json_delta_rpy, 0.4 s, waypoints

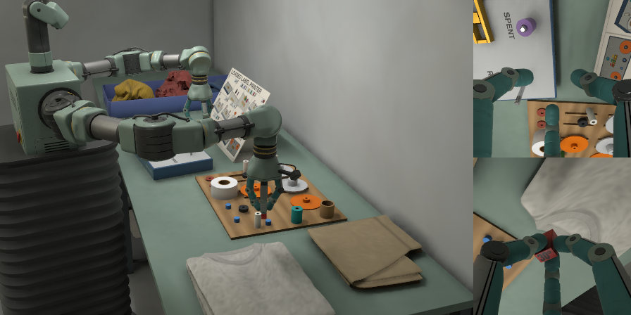R 462 -570 167, 0 -1 -100, -100 1 0, 10, tips 0 -15 146, 9 5 146, -12 7 147. L 590 134 163, 0 0 -100, 91 41 0, 48, tips 0 32 147, 28 -16 147, -28 -16 147. Base. Camera -192 -1690 866, 42 82 -40, 89 -46 0

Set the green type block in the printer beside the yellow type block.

{"right": {"position": {"x": -0.7, "y": -0.8, "z": 0.2}, "rotation": {"roll": 0.2, "pitch": -0.1, "yaw": 0.0}, "grip": 0.00, "thumb": {"thumb_x": 0.0, "thumb_y": 10.0, "thumb_z": -5.0}, "index": {"index_x": -5.8, "index_y": -3.8, "index_z": -3.0}, "middle": {"middle_x": 9.0, "middle_y": -10.0, "middle_z": -7.0}}, "left": {"position": {"x": -1.2, "y": -1.1, "z": 0.7}, "rotation": {"roll": 0.0, "pitch": -0.1, "yaw": 0.0}, "thumb": {"thumb_x": 0.0, "thumb_y": -0.2, "thumb_z": 0.5}, "index": {"index_x": 0.0, "index_y": 0.5, "index_z": 0.2}, "middle": {"middle_x": -0.3, "middle_y": -0.1, "middle_z": 0.1}}, "base": {"forward": -16.4, "left": -97.8, "turn_left": -12.9}}
